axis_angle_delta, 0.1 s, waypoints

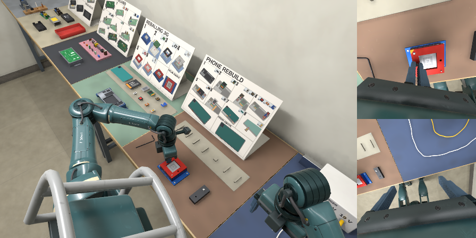R 393 -139 272, 0 0 -100, 0 -100 0, 110. L 376 300 51, 1 -1 -100, -35 -94 0, 6. Base. Camera 74 -171 890, 41 55 -73, 81 -59 1

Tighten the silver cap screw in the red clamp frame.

right position: 0.0 0.0 0.0
left position: 0.0 0.0 0.0; rotation: 0.00 0.01 -1.00 12.1; gripper: 0.0
base: 0.0 0.0 0.0
